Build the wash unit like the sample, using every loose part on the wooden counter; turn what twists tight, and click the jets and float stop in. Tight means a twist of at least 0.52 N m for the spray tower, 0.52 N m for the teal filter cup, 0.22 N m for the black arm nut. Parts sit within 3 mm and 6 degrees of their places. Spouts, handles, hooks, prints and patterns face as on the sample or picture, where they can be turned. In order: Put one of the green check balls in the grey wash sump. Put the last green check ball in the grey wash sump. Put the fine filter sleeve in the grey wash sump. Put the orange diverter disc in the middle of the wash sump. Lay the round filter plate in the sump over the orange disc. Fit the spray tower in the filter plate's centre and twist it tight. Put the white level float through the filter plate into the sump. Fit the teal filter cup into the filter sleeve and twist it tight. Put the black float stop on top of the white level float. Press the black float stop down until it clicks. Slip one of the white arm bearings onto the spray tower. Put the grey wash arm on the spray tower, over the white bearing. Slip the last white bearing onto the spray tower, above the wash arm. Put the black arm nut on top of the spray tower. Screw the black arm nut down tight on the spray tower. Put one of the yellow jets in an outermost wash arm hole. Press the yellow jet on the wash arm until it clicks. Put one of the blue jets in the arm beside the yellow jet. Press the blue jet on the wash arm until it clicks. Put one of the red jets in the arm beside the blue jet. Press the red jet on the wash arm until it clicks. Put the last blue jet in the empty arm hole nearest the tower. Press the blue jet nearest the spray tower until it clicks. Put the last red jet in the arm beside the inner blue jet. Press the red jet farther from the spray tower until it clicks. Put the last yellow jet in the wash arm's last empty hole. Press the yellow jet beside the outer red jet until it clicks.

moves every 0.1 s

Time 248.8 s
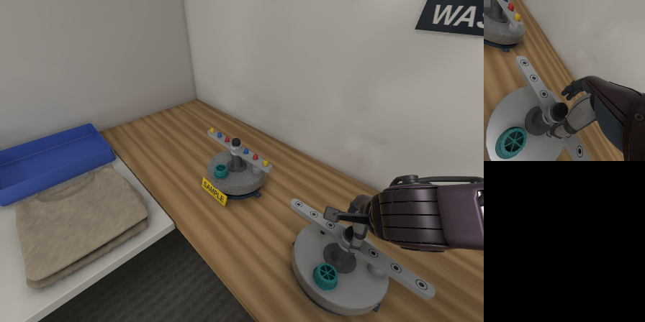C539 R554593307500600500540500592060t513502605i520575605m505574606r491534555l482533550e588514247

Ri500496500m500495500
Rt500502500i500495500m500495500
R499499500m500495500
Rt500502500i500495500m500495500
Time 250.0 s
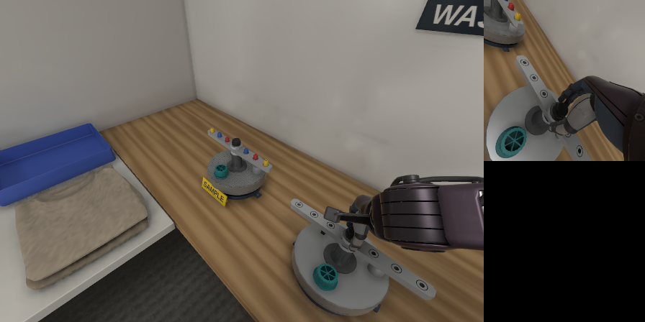C539 R555593307500600500540500592035t513508605i520557606m505556606r491534555l482533550e589513247

Rt500504500i500494500m500499500
Rt500504500i500494500m500500499
Rt500506500i500499500
Rt500507499
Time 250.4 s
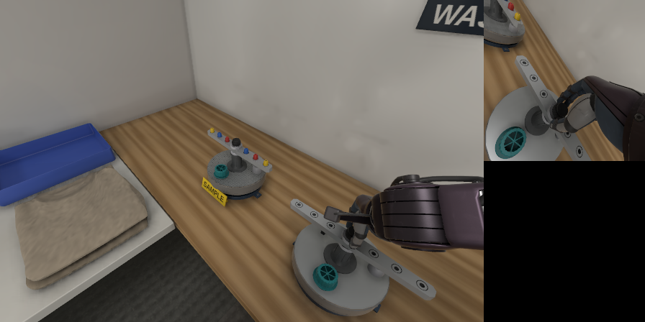C539 R555593307500600500540500592029t513513605i521554606m505556606r491534555l482533550e589513247

Rt500507499
Rt500507500
Rt500505500
Rt500505500
Ri499496499m500497499
Rt500510498i499492498m500494498r500500498l500500498
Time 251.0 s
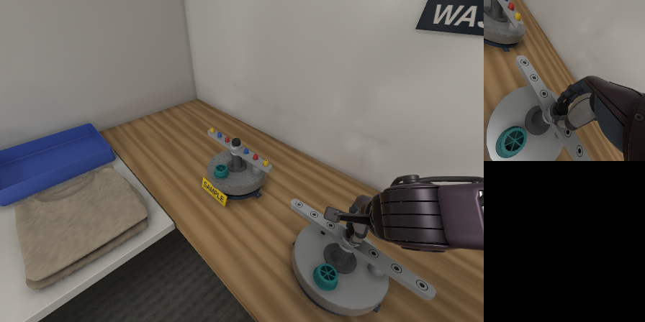C539 R555593307500600500540500592021t513521605i520554606m505555605r491534555l482533549e589513247

Rt501516495i498489496m500491496l501500498
Rt501518494i498489496m500491496r500500497
Rt501518495i498488497m500490497l501501498
Rt501518495r500500498l501500498
Rr500500498
R498500500500501500500t502522492i498487495m500489495r500500498l500500498
R499500500500508500500t504533485i497481492m499484492r500500498l500500498
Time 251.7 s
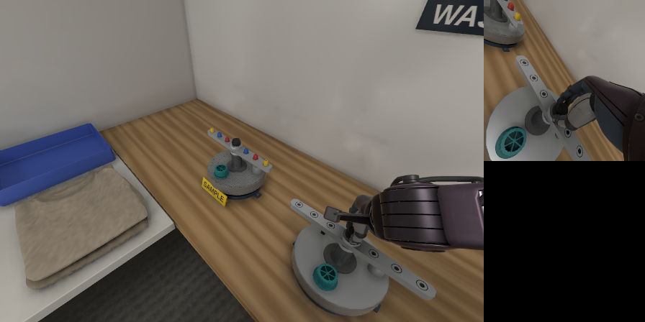C539 R555593307500600500540500592020t513521604i521553606m505554606r492534551l483533546e589513247

R499500500500516500500t504537482i496479491m499482491r500500498
R498499500500520500500t505538481i495479491m499481490r500500498l500500498
R499499500500521500500r500501498e484495513
R500499499500521500500m500480490l500501499
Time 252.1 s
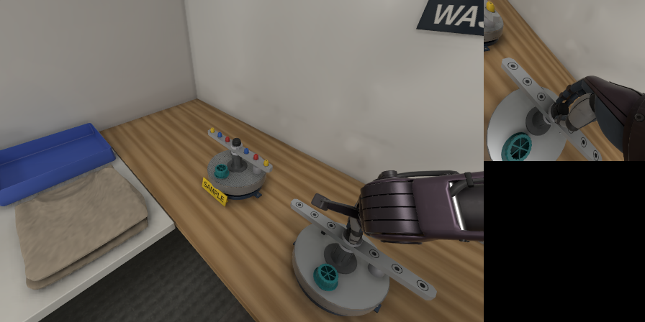C539 R555594307500600500561500579017t509522604i523550605m505554605r492534549l482533544e584512251

R500499499500521499500t510538481i493482492l500501499
R499499499500521500500
R499499500500521500500t513537481i492481491r500501499l500501499
R500500499499521500500e482496511
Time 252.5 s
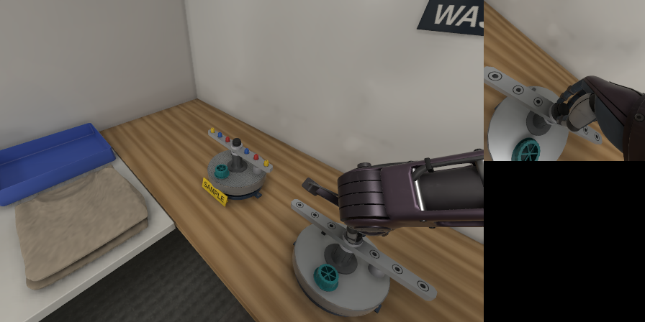C539 R555594307500600500581500558016t506523603i521551606m500553605r492535548l482534543e579512256

R500499498499520500500e476490509
R499499500500516500500t515537481i490481491
R499499501500511499500i489480490
R499499500500508500500
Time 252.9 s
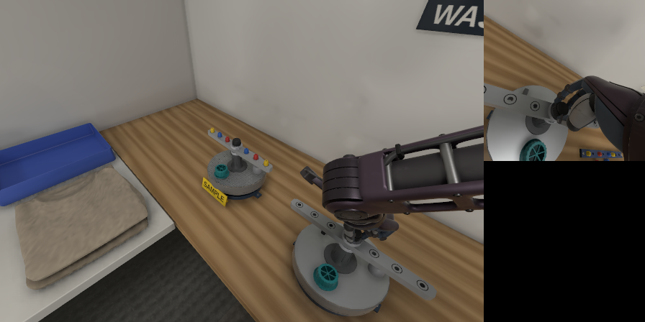C539 R555594307500600500592500539014t505524603i525549605m501552605r492536547l482535543e572510259

R499499500500507500500t518537480i491478488m503481490
R500499499500507500500e492497502
R500499499500508500500e488494502
R498499500500508500500t521537480
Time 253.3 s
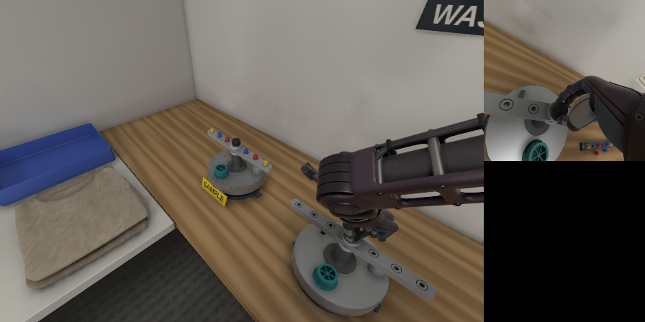C539 R555594306500600500595500531016t505524603i522551606m506553605r492536547l482535543e569509260

R498499501500508500500e489496503
R498499501500507500500
R498499501500507500500
R498499501500508500500
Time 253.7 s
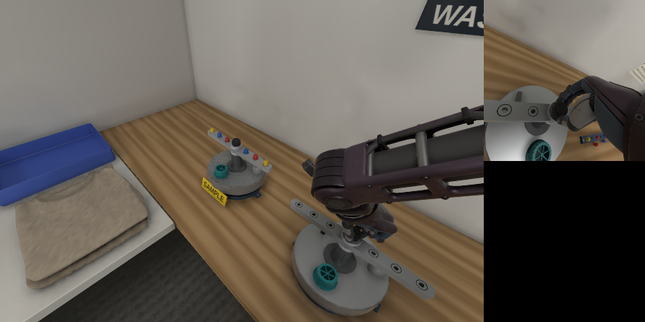C539 R555594306500600500598500521016t505524603i522552606m507553605r492536547l482535543e566508262

R498499501500508500500
R498499501500508500500
R499500500500498500500
R498500500500495500500
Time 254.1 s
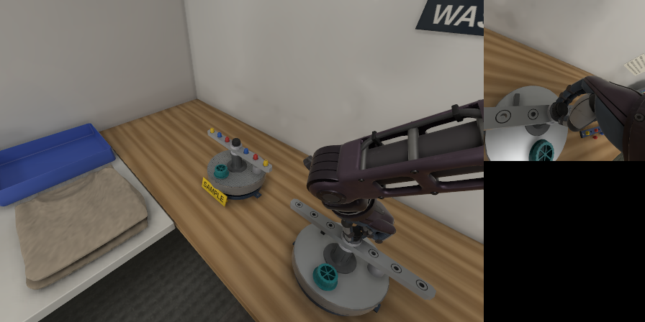C539 R555594306500600500599500515015t503524603i522551605m507553605r492536547l482535543e565508262

hold
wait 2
Rt513521494i496487495m498489495
R498499500500500500500t500499500i500499500m500499500
Rt500498500i500502500m500502500
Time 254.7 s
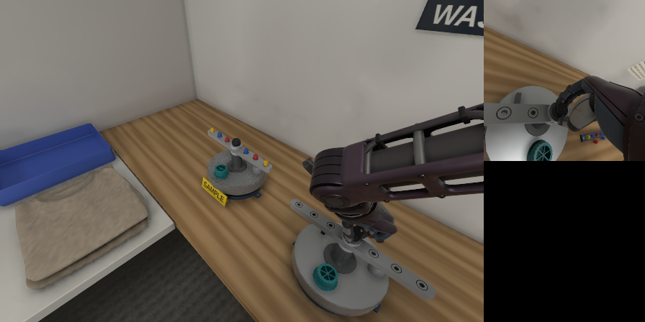C539 R555594306500600501598499519018t503523603i522552606m507554606r492536547l482535543e566508262

R498500500t501496500i500504500m501504500
Rt504491500i501511499m500510499r500500501l500500501
Rt508491501i498512499m499511499r500499504l501498502
Rt508495501i498509500m498507500r500499503l500498504
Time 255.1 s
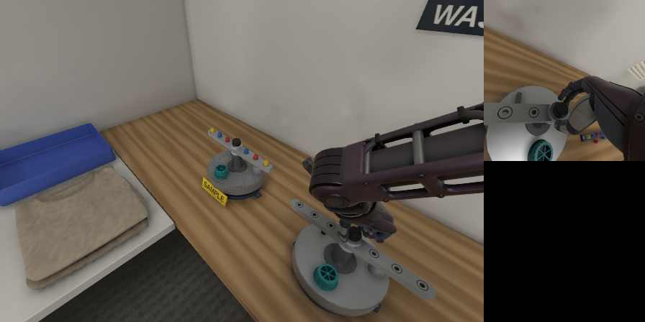C539 R555594306500600500598500518036t508514604i522563605m507564605r492535549l482534544e566508262

Rt506500501i497502500m499501500r500499505l500499503
R500493499500499500500m499498500r500499504l500500502
R501481499500497500500r500499504l500501503
R507476499500492500500i500499500r500500502
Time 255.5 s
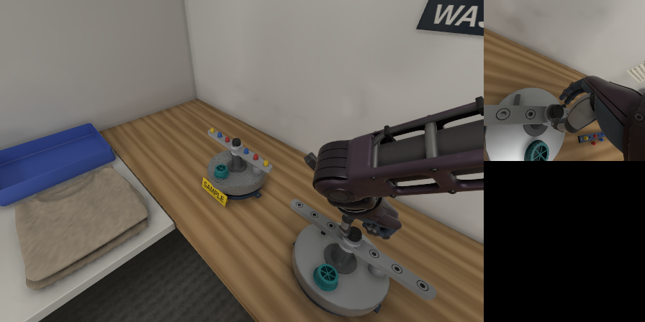C539 R555589306500600500598500521035t512515604i520563605m505563605r492534554l482534548e567506260

R516481498500486500500r500500502l500500501
R525490498500482500500l501499502
R528498498500482500500
R521502498500487500500l500500501
